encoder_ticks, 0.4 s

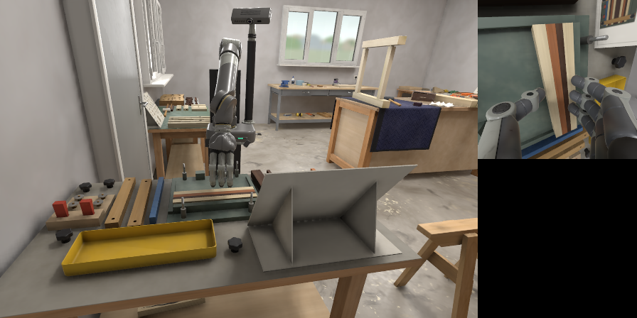R joints -8 29 -11 97 -1 40 -15, 721 -11 935, 35 -1 -94, 94 -5 35, 45, tips 0 -35 176, 30 34 178, 0 33 178, -30 34 178. Torso joints 683. Base. Camera 1546 -4 1353, -93 6 -37, 5 100 3
1956,2380,1917,3146,2033,2505,1879,45,0,-35,176,30,34,178,0,33,178,-30,34,178,683,0,0,2048

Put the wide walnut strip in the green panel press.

1747,2431,1770,3078,1954,2677,2274,47,0,-37,177,30,35,178,0,34,178,-30,35,178,683,0,0,2048
